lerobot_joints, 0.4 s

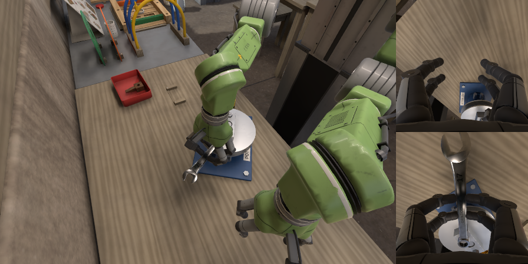R joints -37 3 47 49 140 118 -114, 469 93 934, 5 2 -100, 36 -93 0, 12, tips 19 -15 129, 18 13 129, -18 14 130, -18 -14 130. L joints 17 -9 51 70 123 144 -112, 473 317 976, 0 0 -100, 78 -62 0, 69, tips 18 42 146, 18 -43 147, -18 -43 146, -18 43 146. Torso joints 835. Base. Camera 635 324 1416, -29 -52 -80, -87 49 0
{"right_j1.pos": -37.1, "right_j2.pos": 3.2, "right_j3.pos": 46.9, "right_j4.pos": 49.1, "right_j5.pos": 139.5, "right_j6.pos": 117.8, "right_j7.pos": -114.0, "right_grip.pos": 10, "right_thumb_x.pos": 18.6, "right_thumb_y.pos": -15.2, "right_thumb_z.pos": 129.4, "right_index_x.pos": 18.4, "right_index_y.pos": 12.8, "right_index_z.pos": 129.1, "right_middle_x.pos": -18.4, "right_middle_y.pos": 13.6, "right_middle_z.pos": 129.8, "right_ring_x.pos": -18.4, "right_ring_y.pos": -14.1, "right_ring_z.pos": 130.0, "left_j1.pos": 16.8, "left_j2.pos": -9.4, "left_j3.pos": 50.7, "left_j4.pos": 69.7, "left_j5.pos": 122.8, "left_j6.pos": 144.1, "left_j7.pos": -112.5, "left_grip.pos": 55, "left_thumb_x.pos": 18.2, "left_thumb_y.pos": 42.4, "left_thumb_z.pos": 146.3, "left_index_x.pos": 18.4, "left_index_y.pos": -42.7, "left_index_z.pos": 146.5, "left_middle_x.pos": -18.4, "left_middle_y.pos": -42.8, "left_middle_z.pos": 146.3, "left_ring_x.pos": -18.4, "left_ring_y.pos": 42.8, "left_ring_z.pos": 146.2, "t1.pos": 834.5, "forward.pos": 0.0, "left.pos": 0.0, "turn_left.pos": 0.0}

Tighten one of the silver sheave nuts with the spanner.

{"right_j1.pos": -36.6, "right_j2.pos": 2.7, "right_j3.pos": 47.1, "right_j4.pos": 49.8, "right_j5.pos": 138.9, "right_j6.pos": 118.5, "right_j7.pos": -110.9, "right_grip.pos": 0, "right_thumb_x.pos": 18.0, "right_thumb_y.pos": -4.1, "right_thumb_z.pos": 122.3, "right_index_x.pos": 19.4, "right_index_y.pos": -6.3, "right_index_z.pos": 116.2, "right_middle_x.pos": -17.4, "right_middle_y.pos": -5.4, "right_middle_z.pos": 117.8, "right_ring_x.pos": -17.4, "right_ring_y.pos": 6.9, "right_ring_z.pos": 116.1, "left_j1.pos": 16.8, "left_j2.pos": -9.4, "left_j3.pos": 50.7, "left_j4.pos": 69.7, "left_j5.pos": 122.7, "left_j6.pos": 144.1, "left_j7.pos": -112.5, "left_grip.pos": 55, "left_thumb_x.pos": 18.2, "left_thumb_y.pos": 42.6, "left_thumb_z.pos": 146.3, "left_index_x.pos": 18.4, "left_index_y.pos": -43.5, "left_index_z.pos": 146.5, "left_middle_x.pos": -18.4, "left_middle_y.pos": -43.1, "left_middle_z.pos": 146.3, "left_ring_x.pos": -18.4, "left_ring_y.pos": 43.2, "left_ring_z.pos": 146.2, "t1.pos": 834.6, "forward.pos": 0.0, "left.pos": 0.1, "turn_left.pos": 0.0}
